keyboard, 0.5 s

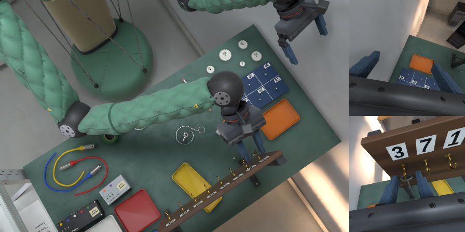R 218 811 47, 44 57 -69, -84 0 -54, 36. L 390 809 354, 58 66 -49, -71 11 -70, 110. Camera 1142, 1 98 18, 100 -1 0

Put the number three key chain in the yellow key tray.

R> s1 x17
